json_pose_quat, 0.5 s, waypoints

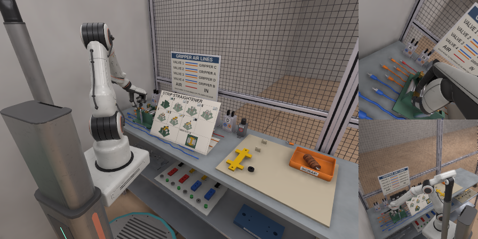R 576 249 116, 0 0 -100, 96 -30 0, 2, tips 21 49 176, 22 82 178, 9 63 95, -14 58 84, -30 58 76. Base. Camera -408 -561 640, 80 39 -45, 43 -90 -2
{"arm": {"position": [0.576, 0.249, 0.116], "rotation": [0.000, -0.805, -0.593, 0.003], "gripper": 0.002, "thumb": [0.021, 0.049, 0.176], "index": [0.022, 0.082, 0.178], "middle": [0.009, 0.063, 0.095], "ring": [-0.014, 0.058, 0.084], "little": [-0.030, 0.058, 0.076]}, "base": [0.000, 0.000, 0.000]}

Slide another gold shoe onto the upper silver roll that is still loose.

{"arm": {"position": [0.577, 0.239, 0.139], "rotation": [0.019, -0.805, -0.593, -0.022], "gripper": 0.000, "thumb": [0.022, 0.066, 0.171], "index": [0.025, 0.064, 0.172], "middle": [0.009, 0.063, 0.090], "ring": [-0.015, 0.060, 0.080], "little": [-0.030, 0.059, 0.073]}}
